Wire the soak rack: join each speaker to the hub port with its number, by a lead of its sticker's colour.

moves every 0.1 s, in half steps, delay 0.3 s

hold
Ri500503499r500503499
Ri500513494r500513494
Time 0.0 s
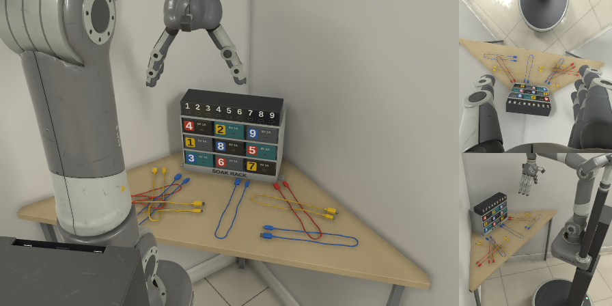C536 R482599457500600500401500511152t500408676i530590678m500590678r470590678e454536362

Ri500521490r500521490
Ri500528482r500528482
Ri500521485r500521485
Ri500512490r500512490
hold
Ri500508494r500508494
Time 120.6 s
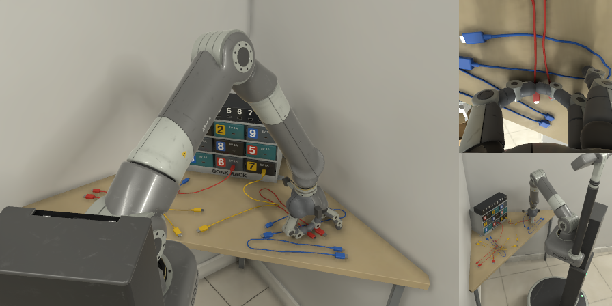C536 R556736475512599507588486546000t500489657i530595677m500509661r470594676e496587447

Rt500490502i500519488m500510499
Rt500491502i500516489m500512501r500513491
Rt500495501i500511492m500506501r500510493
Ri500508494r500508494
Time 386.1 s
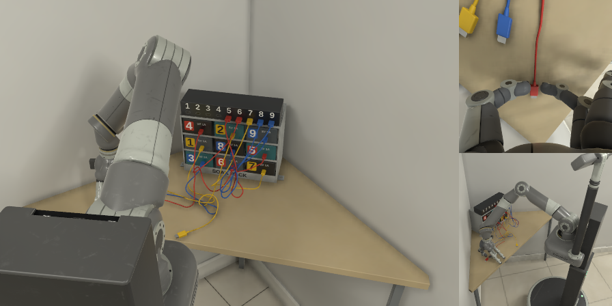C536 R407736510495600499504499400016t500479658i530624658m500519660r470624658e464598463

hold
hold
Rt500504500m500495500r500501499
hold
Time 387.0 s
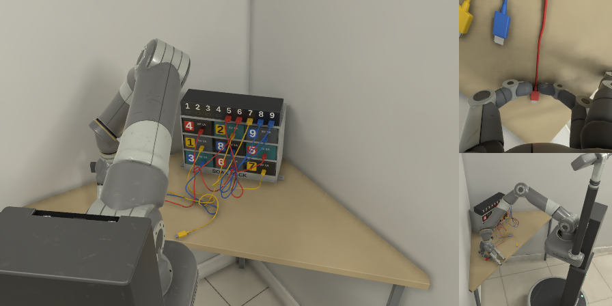C536 R407737510495600499504499400007t500483657i530624658m500514660r470623659e463600463

Rt500504501m500496501
hold
Rt500500499m500499500
Rt500502498i500499501m500495497r500500499
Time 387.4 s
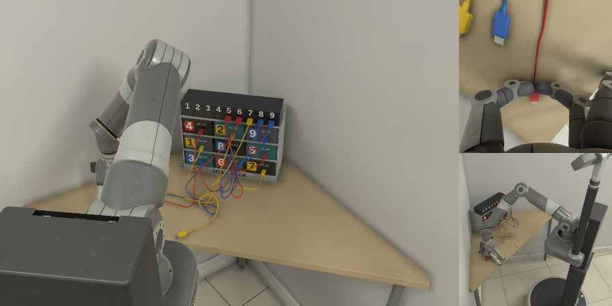C536 R407737510495600499504499400000t500486657i530624658m500509660r470623659e463600463

Rt500503498i500495504m500494497r500496503
R502500499i500493506r500494505
R502494499i500493506r500496503
R500484500i500492506r500497502
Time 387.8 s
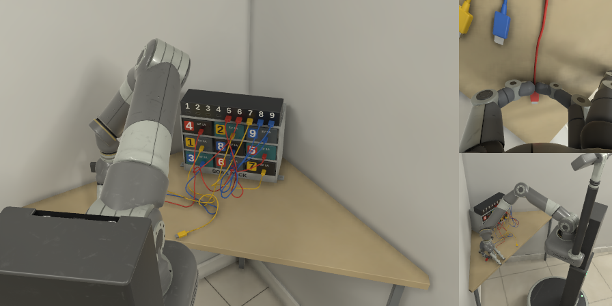C536 R407737510495600499504499400000t500487657i530623658m500508660r470621660e463600463

R500474500i500494504r500498501
R500468500t500502499i500497502m500497498
R500466500i500497502r500505496
R500472500i500496502r500507495
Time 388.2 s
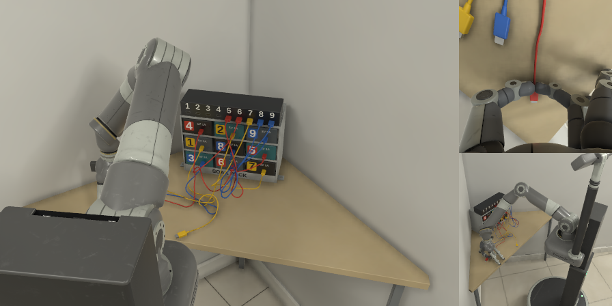C536 R407735510495600499504499400000t500487658i530615666m500507660r470611668e464597462

Ri500498501r500508494
Ri500499501
hold
hold
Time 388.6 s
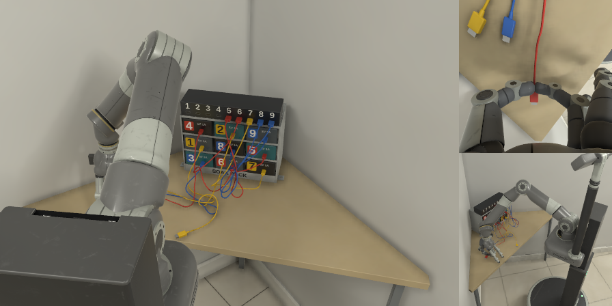C536 R407729510495600499504499400000t500487658i530610668m500507660r470610669e465594461

R505486502500504500500t500503499i500501499m500495498r500506496
R513470502500510500500i500503497r500506495
R527456504500520500500r500506495e522470482
R543450504501532497500m500495497e528462476
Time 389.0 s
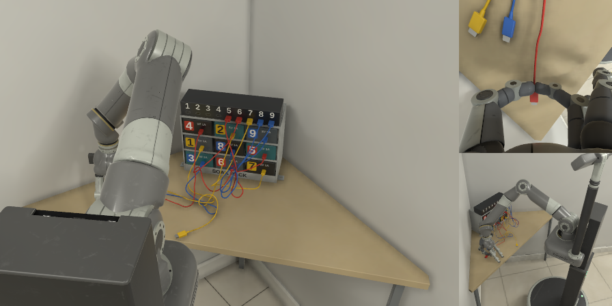C536 R407729510495600499504499400000t500487658i530610668m500507660r470611668e465593461

R561442508501544497500i500502499r500499501e526450468
R569436511500552496500i500502499e525446462
R576434511500556496500i500502499r500498501e524448460
R579434512500558496500i500502499r500501499
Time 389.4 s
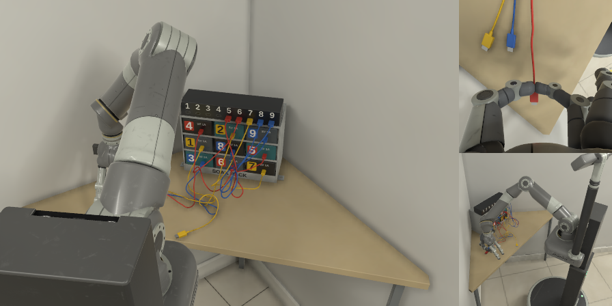C536 R414719511496600500485500401000t500487658i530613666m500507660r470618663e470584455

R581434511498560496500i500502499
R580434510497560495500i500501499
R581436511497558495500i500502498
R582438513497558495500i500503497
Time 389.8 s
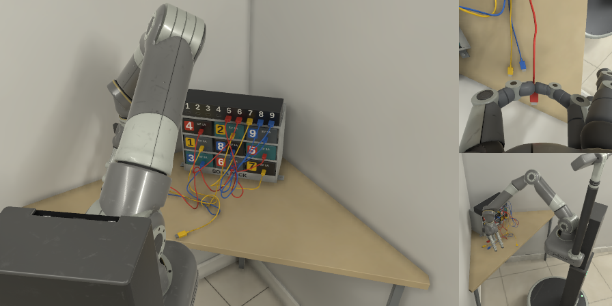C536 R431704514499600502444501417000t500487658i530616664m500507660r470616664e475573446

R582442513496560497500i500501499
R586446513496560497500
R589450514495560496500
R592458515495558496500
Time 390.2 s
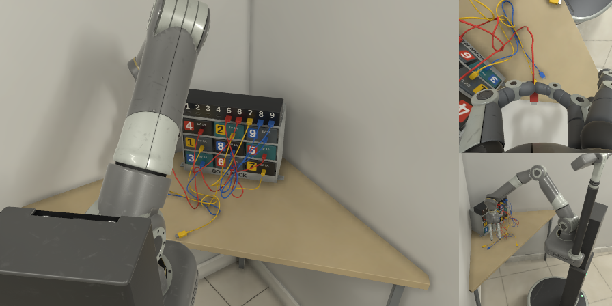C536 R449690516503600500413502450000t500487658i530619662m500507660r470617663e477566438

R594470518495556496500
R593480521495552498500
R580490530496542497500t500504498m500494496
R561494538496530497500
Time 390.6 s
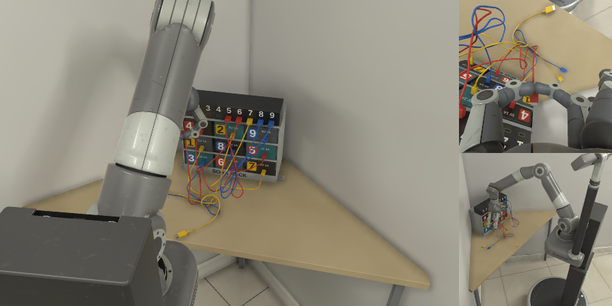C536 R469680519504600496400503494000t500487658i530618663m500507660r470617663e480565436

R536498538499516498500t500505497i500498501m500492495r500499501
R519500531499506498500i500498502r500498501
R508500516i500497502r500497502
R500500504502500499500i500495503m500491495r500497502
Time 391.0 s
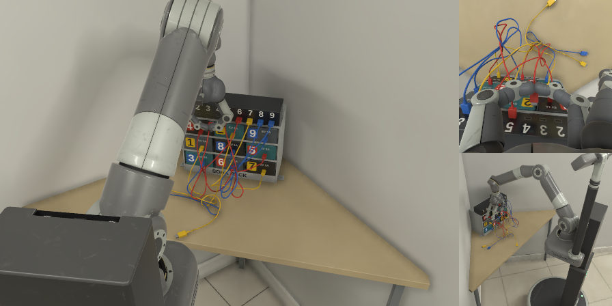C536 R485677526503600492403505523000t500487658i530618663m500507660r470617663e483571441

Rt500506497i500495503m500490494r500495504
Ri500494504r500493504
Rt500507496i500495504m500489493r500494504
R501500502i500494504m500488493r500496503
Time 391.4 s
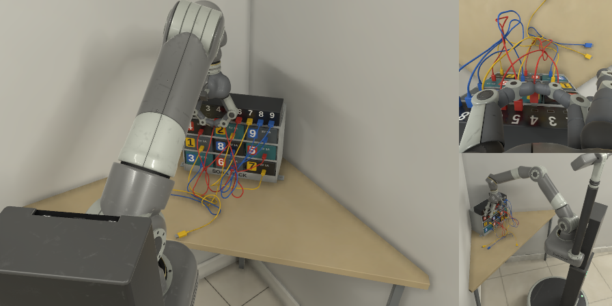C536 R487678529503600492403505524000t500487658i530614665m500507660r470615665e483573443

R500500504500502496500t500508495i500495503m500487492r500496503
R500500509498502492500
R499500512t500509495i500496502m500486491r500498501
R501500511498500496500i500496502m500485490r500498501
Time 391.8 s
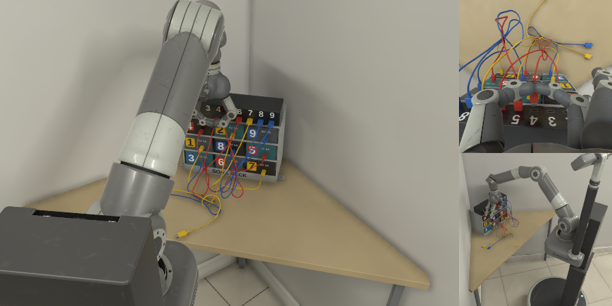C536 R487677529504600492403506525000t500488658i530607670m500507660r470608669e482573443

R503500510t500510494i500495503m500484490r500498501
R502498508i500495502m500483489r500496502
R501500506
R503500505502498499500t500511493i500496502m500482488r500495502
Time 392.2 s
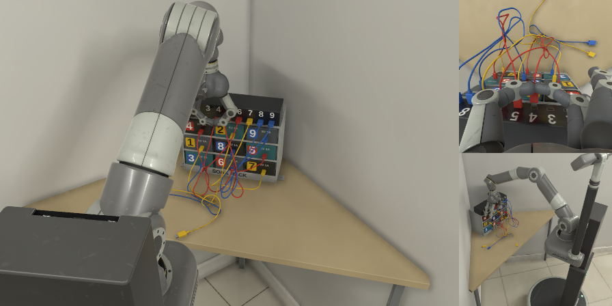C536 R487677531507599491404509525000t500488658i530602672m500507660r470605672e481575446

R503500505503494501500t500512493r500496502
R500498504503492501500i500500501m500481487
R500498504502492499500t500513492i500502499m500480486r500501500
R498496505504492498500i500504498m500479485r500503499
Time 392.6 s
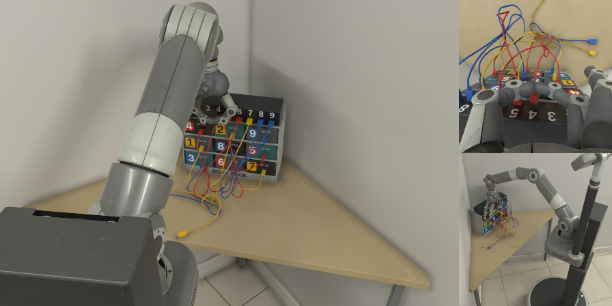C536 R487678533508599491403510524000t500488658i530598674m500507661r470601673e481575446

R499496507504492498500t500514491i500505497m500478485r500504498
R499496507503492501500i500505497m500477484r500504498
R500496513503494501500t500515490i500504498m500477483r500503498
R501496520502496499500t500516489m500476482
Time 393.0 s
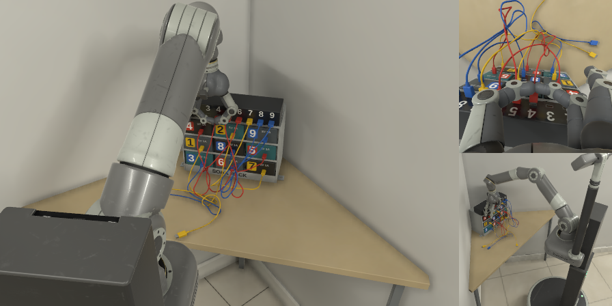C536 R487677533509599494402510518000t500488658i530600674m500507661r470601674e481574445

R502496524502496499500
R501496527
Rt500517489m500474481
R501498520
